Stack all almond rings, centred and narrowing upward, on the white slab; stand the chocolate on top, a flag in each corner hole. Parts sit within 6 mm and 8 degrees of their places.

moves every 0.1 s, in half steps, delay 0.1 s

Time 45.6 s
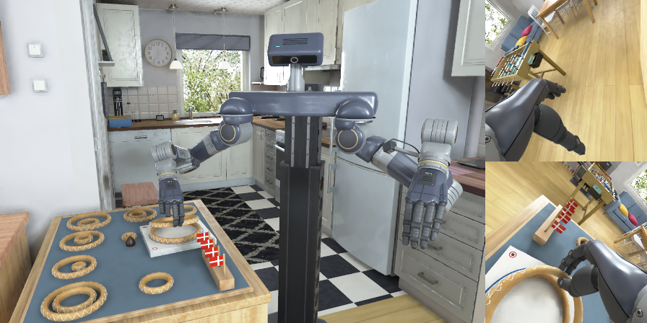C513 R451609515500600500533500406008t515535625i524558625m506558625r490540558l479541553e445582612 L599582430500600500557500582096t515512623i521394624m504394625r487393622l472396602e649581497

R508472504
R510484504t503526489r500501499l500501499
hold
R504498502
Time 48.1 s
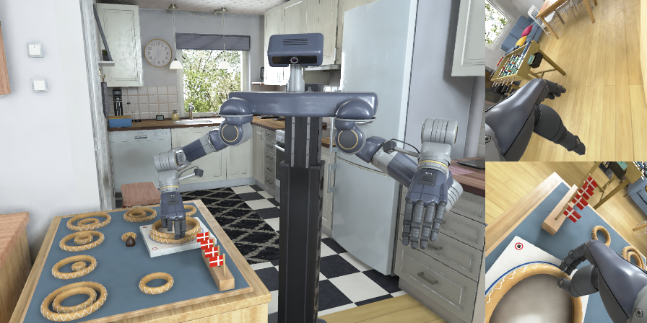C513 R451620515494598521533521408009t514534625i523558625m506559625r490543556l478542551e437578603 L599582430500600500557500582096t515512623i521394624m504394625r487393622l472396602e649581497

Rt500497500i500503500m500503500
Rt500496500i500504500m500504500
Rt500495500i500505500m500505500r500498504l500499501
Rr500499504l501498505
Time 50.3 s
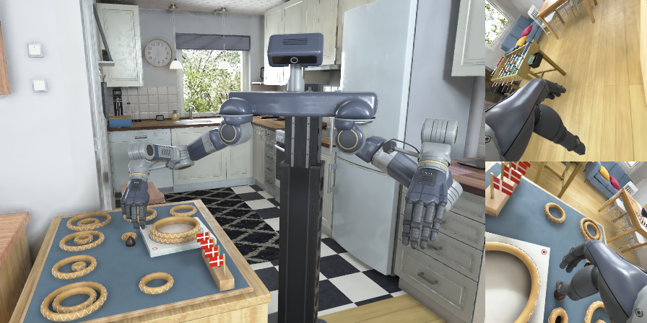C513 R422611516499600506502506400022t515528625i523565625m506566625r490540566l479539559e441578610 L599582430500600500557500582096t515512623i521394624m504394625r487393622l472396602e649581497

R399508524492536500500e506506504
R401508528498536500500e496496498
R403508530500536502500e492492496
R405508536500536502500e492492496
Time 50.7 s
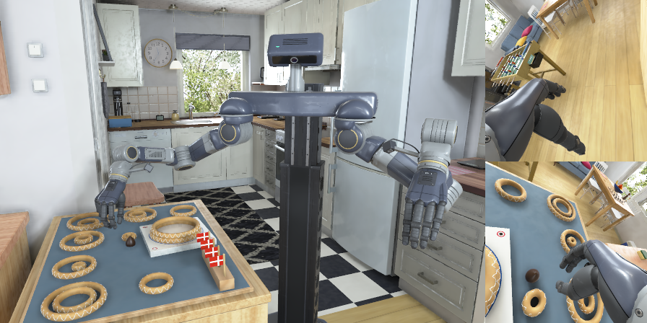C513 R400613521501600500474500403022t515528625i523565625m506566625r490540566l479539559e442579611 L599582430500600500557500582096t515512623i521394624m504394625r487393622l472396602e649581497

R406510542500534502500e492492496
R408510546500534502500e492492494
R410510549500536502500e490492492
R412510553500536500500e490490492
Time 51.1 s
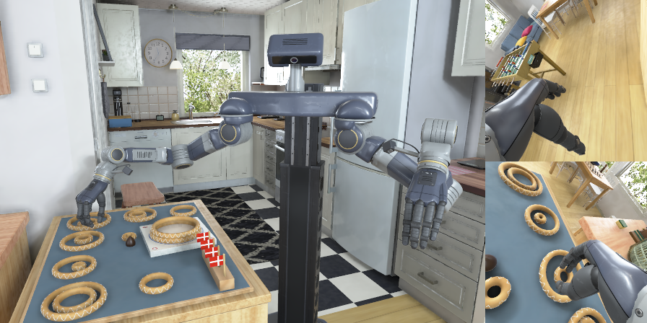C513 R376615531500600500446500416022t515528625i523565625m506566625r490540566l479539559e440577610 L599581430500600500557500582096t515512623i521394624m504394625r487393622l472396602e649581497

R416512559500536500500e490490492
R417512563500536502500e490490492
R419514567500534502500e488490490
R423514567500532502500e487488485
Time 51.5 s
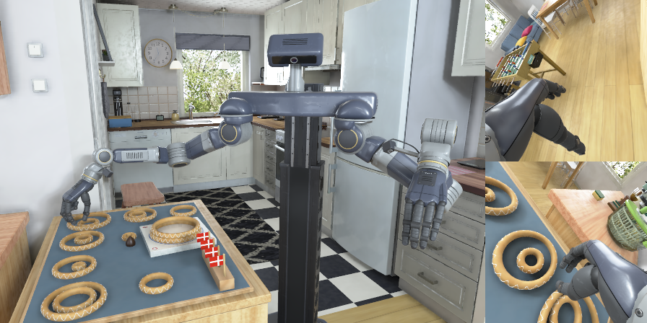C513 R356618544500600500425500434022t515528625i523565625m506566625r490540566l479539559e438575608 L599582430500600500557500582096t515512623i521394624m504394625r487393622l472396602e649581497

R431514565500530502500
R442514560502528502500
R460510544502520502500
R477504527500512502500
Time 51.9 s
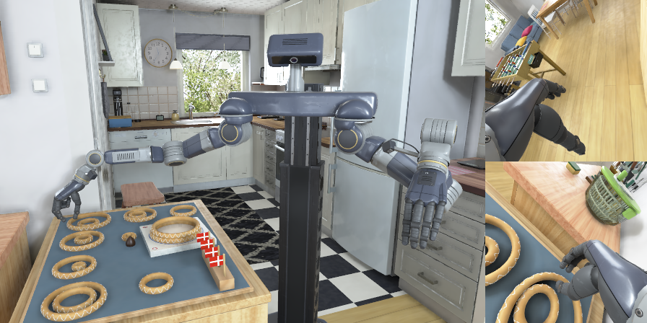C513 R342622558500600500412500452022t515528625i523565625m506566625r490540566l479539559e435572604 L599582430500600500557500582096t515512623i521394624m504394625r487393622l472396602e649581497

R492502512
hold
R502498500
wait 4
R504496500
hold
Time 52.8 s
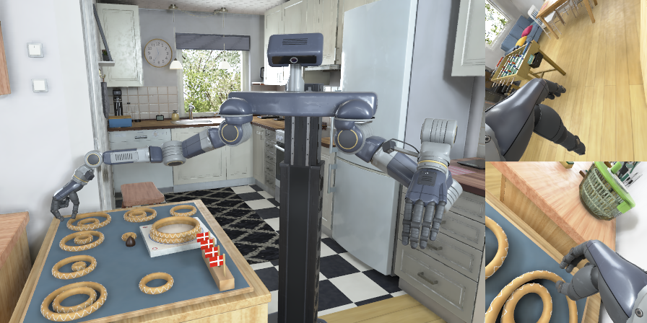C513 R340623560500600500411500455022t515528625i523565625m506566625r490540566l479539559e434572603 L599582430500600500557500582096t515512623i521394624m504394625r487393622l472396602e649581497

hold
hold
R502506502
R502514502500500498500
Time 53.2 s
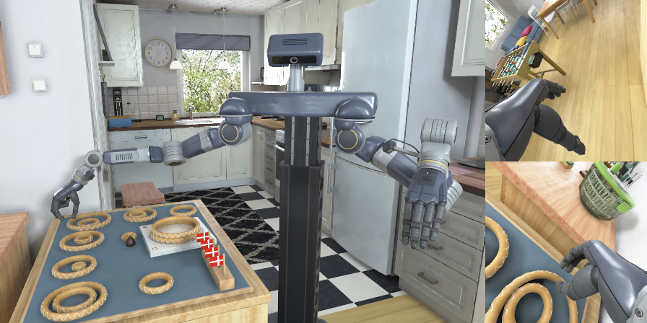C513 R340623560500600500411499455022t515528625i523565625m506566625r490540566l479539559e434572603 L599582430500600500557500582096t515512623i521394624m504394625r487393622l472396602e649581497

R502520500
R502520500
R502518502
R502514502
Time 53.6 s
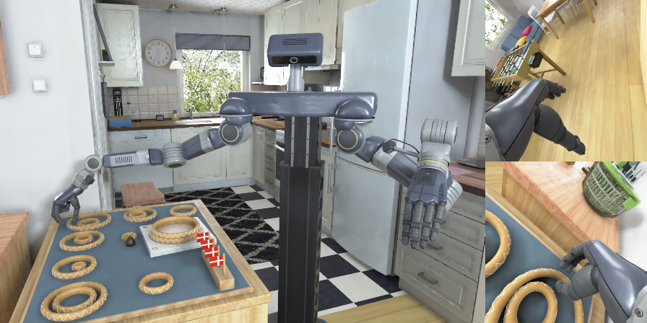C513 R340627560501600500411501455022t515528625i523565625m506566625r490540566l479539559e434574602 L599582430500600500557500582096t515512623i521394624m504394625r487393622l472396602e649581497

hold
hold
Rt500506500i500496500m500496500
Rt500507500m500495500
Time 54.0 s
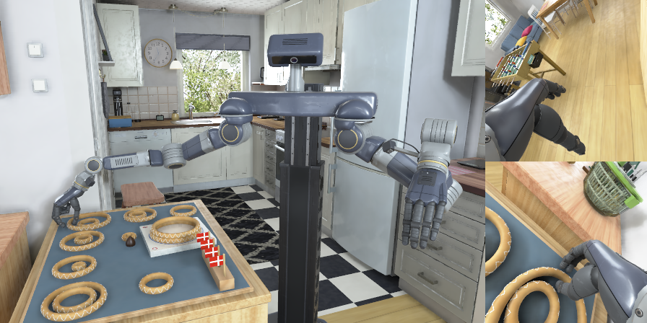C513 R340629560501600500411500455022t515528625i523565625m506565625r490540566l479539559e434574601 L599582430500600500557500582096t515512623i521394624m504394625r487393622l472396602e649581497

R502500502t500507499i500495500m500495500
Rt500507499i500495500m500495500
Rt500502499i500495500m500499499
Ri500499500m500499499
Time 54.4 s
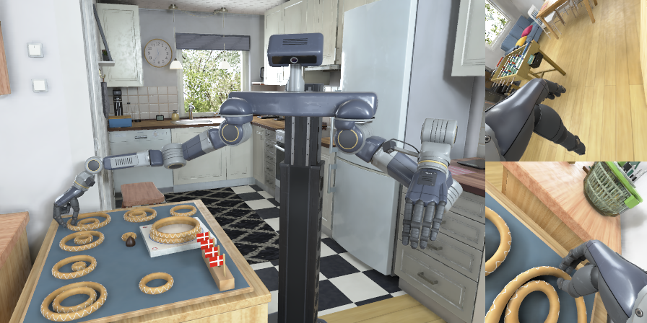C513 R340629560500600500411500455011t515533625i524560626m506561626r490540566l479539559e435574602 L599582430500600500557500582096t515512623i521394624m504394625r487393622l472396602e649581497

Rt501511497i499496499m500495498r500500499
Rt502520493i499493496m500491496r500500497l501501498
R502498500t503525490i498489495m500488495
R502486500r500500497l501501497
R500470500r500500497
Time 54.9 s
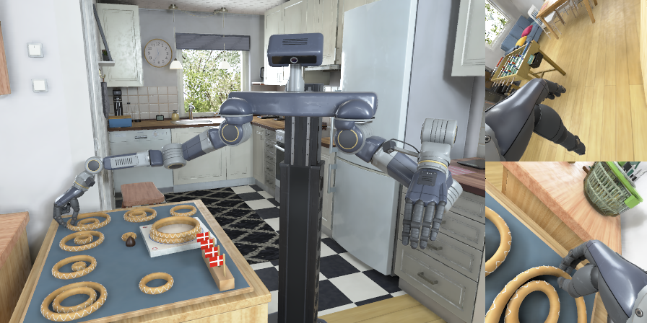C513 R340629560501600500411501455008t515536624i524559625m507560625r490541563l479540557e435574602 L599582430500600500557500582096t515512623i521394624m504394625r487393622l472396602e649581497

R500450502t502522491l500500498e494474512
R504434498r500500497l500500498
R519430485500502500500
R535436467500506500500t502523491r500500497l500501498
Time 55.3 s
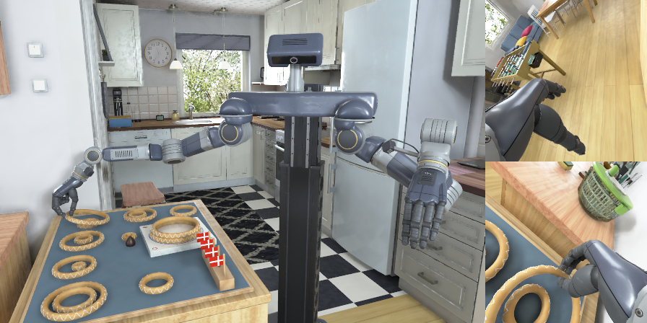C513 R340619560500600500411500455008t516535624i523558625m507559625r490540561l479540555e434570604 L599582430500600500557500582096t515512623i521394624m504394625r487393622l472396602e649581497

R554450450500508500500
R569464437500510500500r500501498l500501498e505492516
R577472435500512498500e504492512
R583470437500512498500e502496506
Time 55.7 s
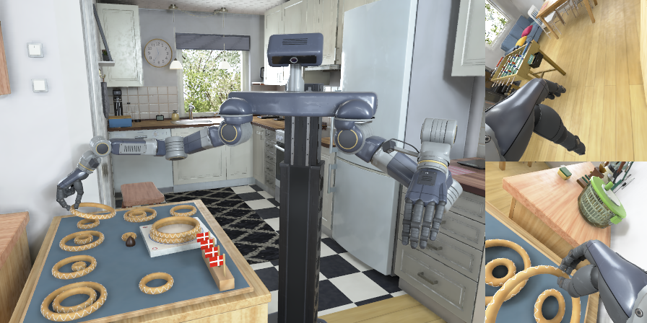C513 R351608549500600500408500460008t516535624i523558625m507558625r491541558l479541553e435568609 L599581430500600500557500582096t515512623i521394624m504394625r487393622l472396602e649581497

R586470445500512500500r499501499l500501499e502498504
R590472451500512500500e500496502
R594472458498512498500e498498498
R595472464498512498500r500501499e496496496
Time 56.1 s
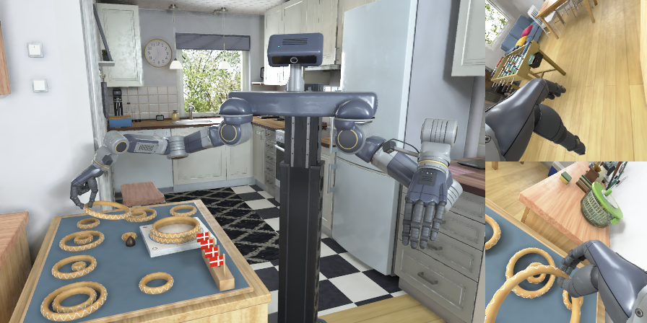C513 R372602535499600500405499470008t516535624i523558625m507558625r490542557l478542551e436567610 L599582430500600500557500582096t515512623i521394624m504394625r487393622l472396602e649581497

R599476472500512498500e496496496
R603480478500512498500e494498490
R605490486500512498500e496506492
R606500496500512498500e498508490
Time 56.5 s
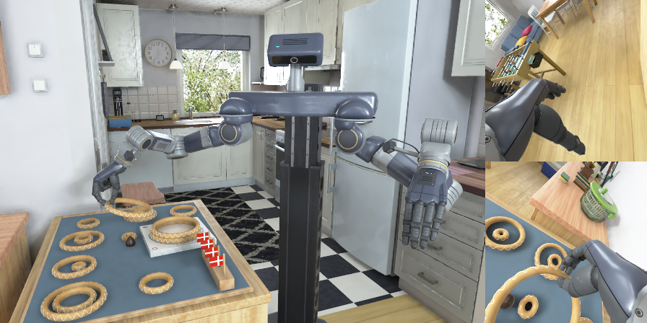C513 R391597530499600500402499478008t516535624i523558625m507558625r490543556l478542551e436567610 L599582430500600500557500582096t515512623i521394624m504394625r487393622l472396602e649581497

R606508504500512498500e500512490
R602512510500512498500e502520490
R596518514500510496500e502520488
R583518515500508496500e502518490
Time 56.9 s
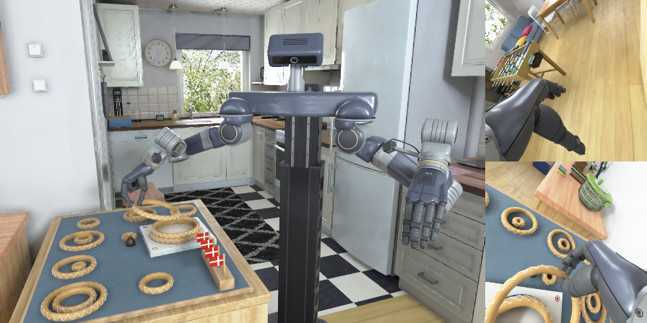C513 R417599530499600499401499489008t516535624i523558625m507558625r490543556l478542551e436570609 L599582430500600500557500582096t515512623i521394624m504394625r487393622l472396602e649581497

R559514514502506498500e494496494
R536510509e490478498
R516504505e492482500
R504502502500500498500
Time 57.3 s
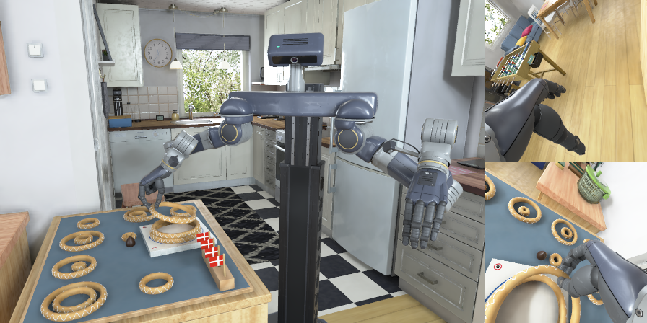C513 R428602532499600500400499492008t516535624i523558625m507558625r490543556l478542551e436570608 L599582430500600500557500582096t515512623i521394624m504394625r487393622l472396602e649581497

hold
R500498502500500498500
hold
hold
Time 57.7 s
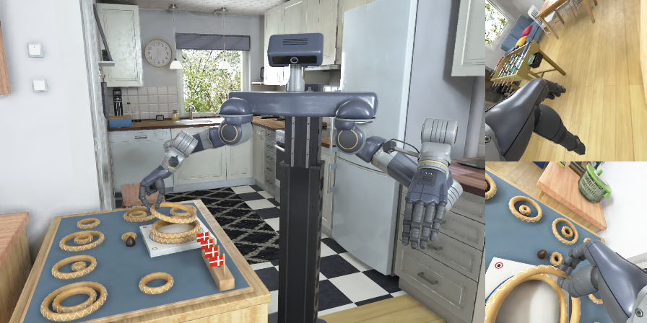C513 R428602532500600500400500492008t516535624i523558625m507558625r490543556l478542551e435569608 L599582430500600500557500582096t515512623i521394624m504394625r487393622l472396602e649581497

hold
hold
R500500502
hold
R500500502
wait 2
R500512504500500492500
R500526504499500484500
R498536506499500478500
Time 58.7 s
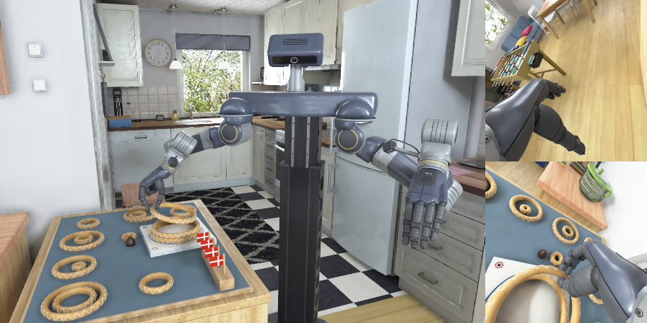C513 R428603532503600500400503492008t516535624i523558625m507558625r490543556l478542551e436570609 L599582430500600500557500582096t515512623i521394624m504394625r487393622l472396602e649581497

R498542508501500476500
R498538508501500478500
R498528506499500482500i499491497e512508508
R500516504500500490500
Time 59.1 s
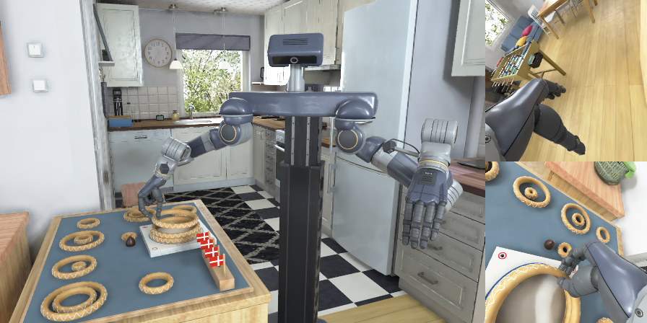C513 R428611533518598500402517492008t516535624i523558625m507558625r490543556l478542551e440575612 L599582430500600500557500582096t515512623i521394624m504394625r487393622l472396602e649581497

R500504502500500496500
hold
hold
R502502500
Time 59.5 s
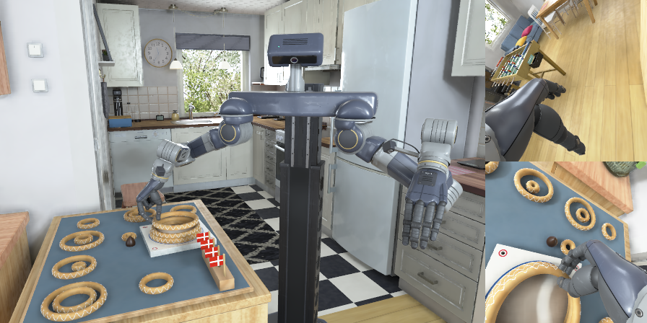C513 R428614534524597500403524492008t516535624i524558625m507558625r490543556l478542551e441575613 L599582430500600500557500582096t515512623i521394624m504394625r487393622l472396602e649581497

R502508500
R502510500
R500508502t502518493i498493498m499493497
Rt500506498i499498499m499497499
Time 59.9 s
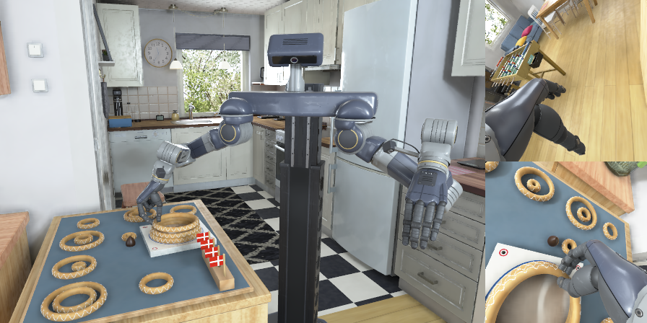C513 R428616533524597500403524492008t516535624i524558625m507558625r490543556l478542551e441576612 L599582430500600500557500582096t515512623i521394624m504394625r487393622l472396602e649581497

Rt500499500i500501500m500501500
Rt500498500i501502500m501502500
Rt500497500i501503500m501504500
Rt500496500i500504500m500504500
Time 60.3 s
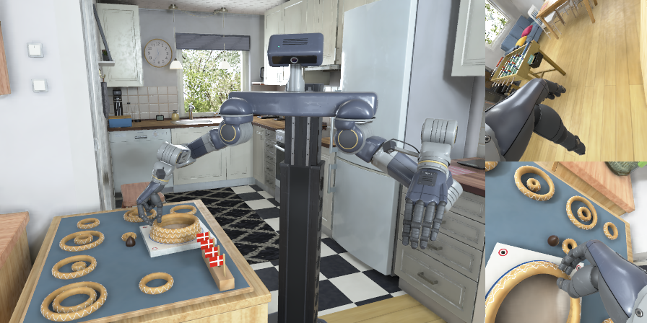C513 R428616533524597500403524493011t516533624i524560625m507560625r490543556l478542551e442576613 L599582430500600500557500582096t515512623i521394624m504394625r487393622l472396602e649581497

Rt500495500i500504500m499504500r500500503l501498503
Ri499503500m499503500r500499504l500499503
Rt499498500r500498507l500498505
Rr500499504l500499503
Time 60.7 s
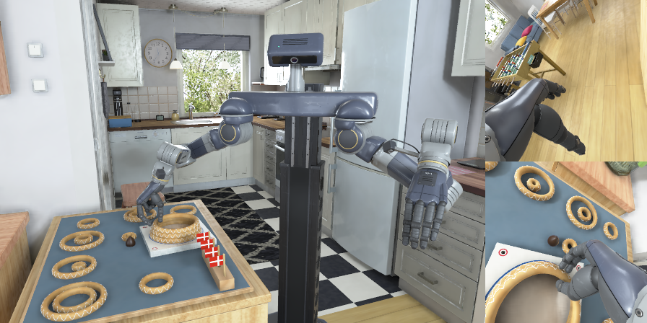C513 R428616533524597500403524493021t516528624i524564625m507565625r490542559l479541553e442576613 L599582430500600500557500582096t515512623i521394624m504394625r487393622l472396602e649581497

Rr500501503
Rr500500502l500500502
Rr500500502
hold
Rr500499501l501500501
R502498502r500499501l501500501
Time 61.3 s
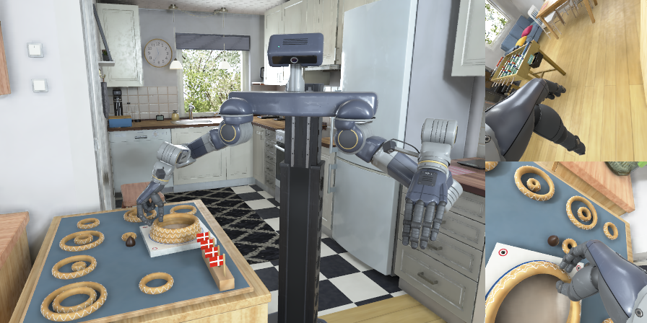C513 R428616533524597500403524493022t515528624i524565625m506565625r490541565l478540558e442576613 L599582430500600500557500582096t515512623i521394624m504394625r487393622l472396602e649581497

R502486502i500501500r500499501
R500472500500498502500l500499501
R498460492498490508500
R499452484495480514500
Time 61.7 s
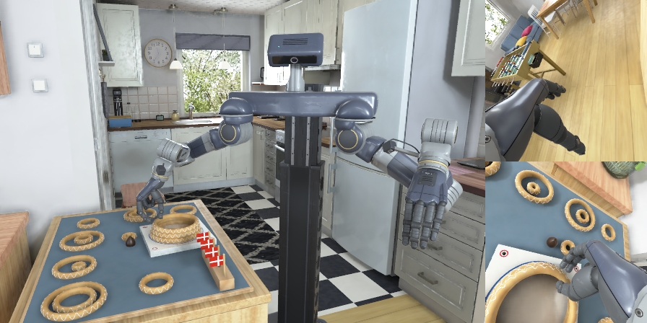C513 R428613533524597500403524492023t515528624i524566625m506565625r490540566l479539559e441575612 L599582430500600500557500582096t515512623i521394624m504394625r487393622l472396602e649581497

R499456480493472516500e490476502
R497464476493466516500e492476504
R497470474495464514500e492480502
R497472472495464514500e494484500
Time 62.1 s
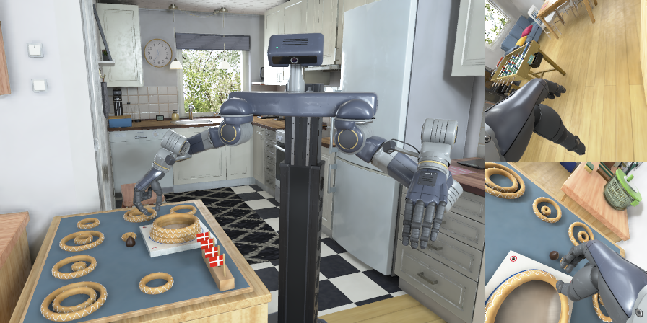C513 R427603528511599500406511468023t515528624i524566625m506565625r490540566l478539559e438570612 L599582430500600500557500582096t515512623i521394624m504394625r487393622l472396602e649581497

R497472474495466516500e496484500
R497472474497466514500
R495472474498464510500
R493472474498462504500
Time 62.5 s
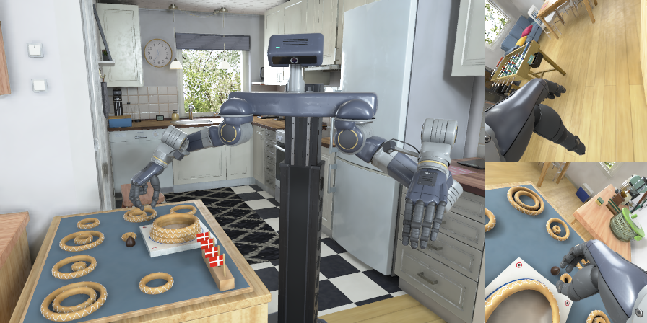C513 R426597521501600500417501444023t515528624i524566625m506565625r490540566l478539559e437566612 L599582430500600500557500582096t515512623i521394624m504394625r487393622l472396602e649581497

R493474476500462500500
R493474474500464500500
R493474474500466500500e488482490
R495474474500464500500e488482488
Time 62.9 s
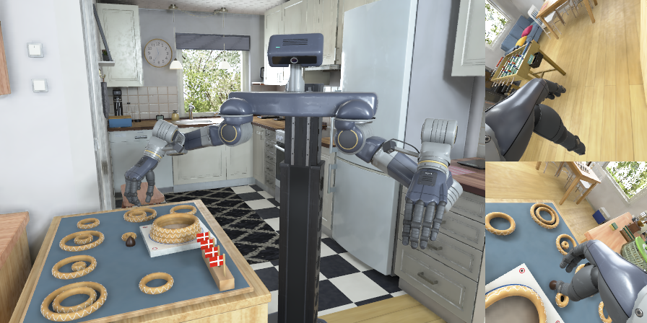C513 R424591515500600500437500423023t515528624i524566625m506565625r490540566l478539559e435564611 L599582430500600500557500582096t515512623i521394624m504394625r487393622l472396602e649581497

R495476474498464500500e490490488
R493476474498464500500
R493476474500464500500
R495476474500466500500
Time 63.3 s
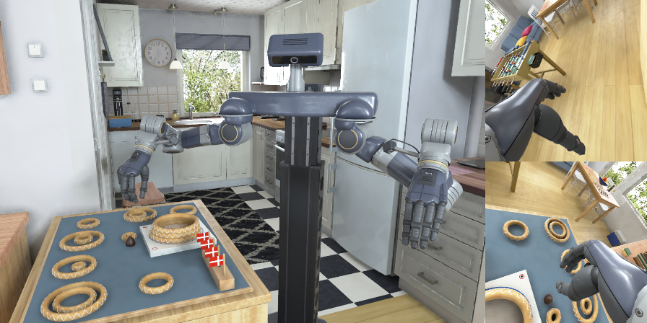C513 R422586509500600500461500408023t515528624i524566625m506565625r490540566l478539559e433561608 L599582430500600500557500582096t515512623i521394624m504394625r487393622l472396602e649581497

R497480478500470500500
R497484484498476500500
R498490492498486500500
hold
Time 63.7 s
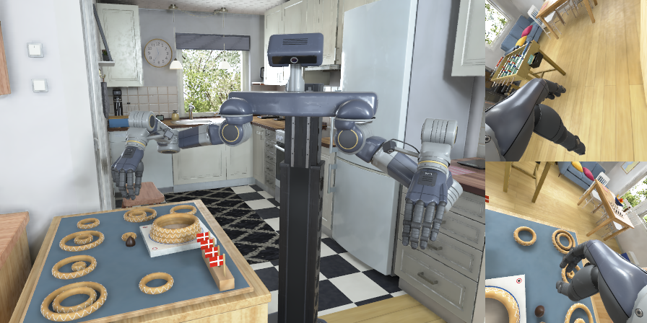C513 R421582504500600499481499402023t515528624i524566625m506565625r490540566l478539560e430559602 L599582430500600500557500582096t515512623i521394624m504394625r487393622l472396602e649581497

hold
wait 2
R500498502
R500490502e498484500 L500490502e500490498
R500474502e498468500 L500474502e500474498
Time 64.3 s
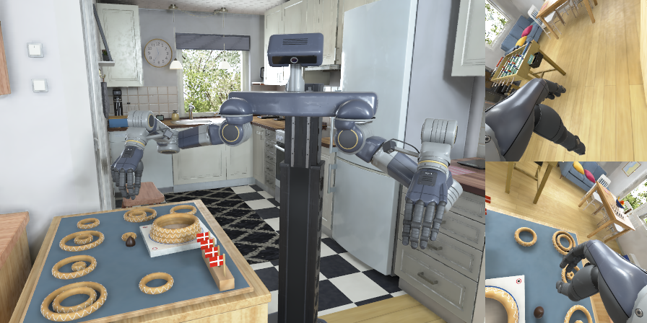C513 R421582504500600499481499402023t515528624i524566625m506565625r490540566l478539560e430560602 L599582430500600500557500582096t515512623i521394624m504394625r487393622l472396602e649581497

R500458502e498460498 L502458502e500462498
R502450502e498456496 L502450502e500454494
R502454502e498458496 L500454502e500456496
R502460502e500460498 L500460502e498460498
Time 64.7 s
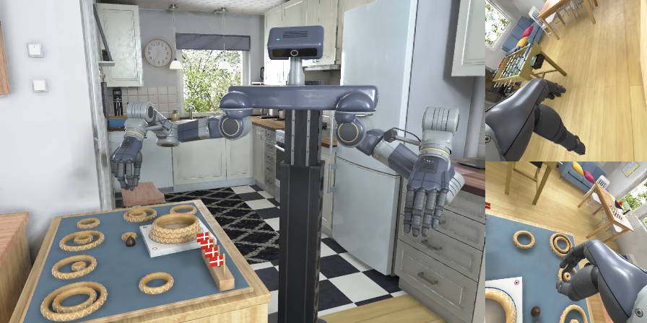C513 R421575504500600499481499402023t515528624i524566625m506565625r490540566l478539560e429551602 L599575430500600500557500582096t515512623i521394624m504394625r487393622l472396602e649574496

R502460502e500460498 L500460502e498460500
R502462502e500460498 L502460502e498460500
R500470502e502466500 L502470502e498468506
hold
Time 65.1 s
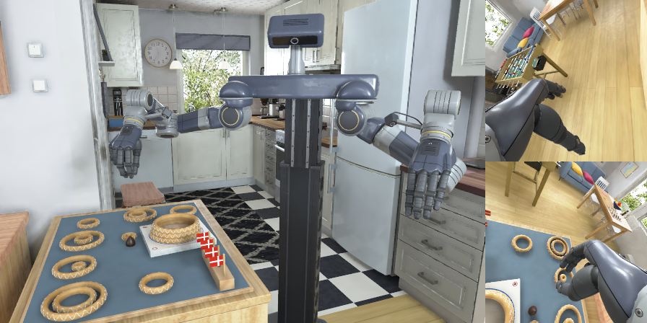C513 R421564503500600499481499402023t515528624i524566625m506565625r490540566l478539560e429542602 L599564430500600500557500582096t515512623i521394624m504394625r487393622l472396602e649564496

hold
hold
hold
hold
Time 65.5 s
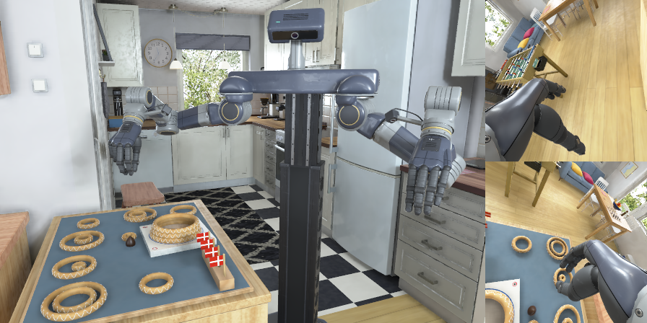C513 R421563504500600499481499402023t515528624i524566625m506565625r490540566l478539560e430540602 L599563430500600500557500582096t515512623i521394624m504394625r487393622l472396602e649563497

hold
B500500497
B500501492
B500502486
B500503480
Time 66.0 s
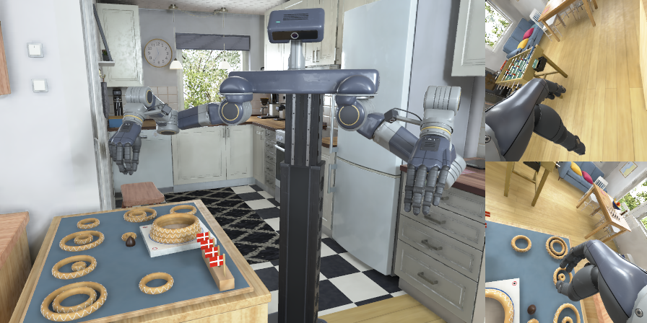C513 R421563505500600499480499402023t515528624i524566625m506565625r490540566l478539560e430540603 L598563429500600500558500582096t515512623i521394624m504394625r487393622l472396602e648563496

B499503475
B499504470
R502498504 B500505464
B500505459
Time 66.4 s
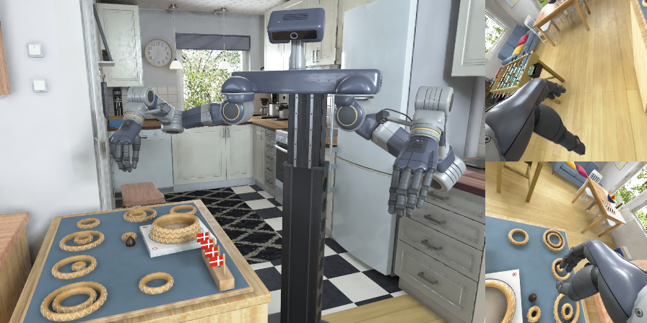C513 R417563515500600499473499404023t515528624i524566625m506565625r490540566l478539560e434540612 L588563426500600500563500577096t515512623i521394624m504394625r487393622l472396602e644563488

B499505454
B499506449
B500507445
B500508441
